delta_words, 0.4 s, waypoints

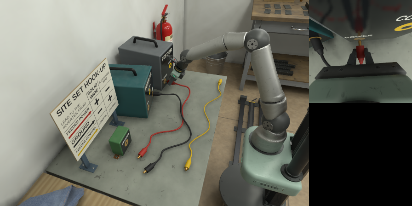R 43 802 1072, -40 89 21, 47 0 88, 23. Base. Camera 857, -5 67 74, 100 7 0

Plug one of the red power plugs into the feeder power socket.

R left 9 away 5 tipnear 5 tipleft 2 close 23 B500500500
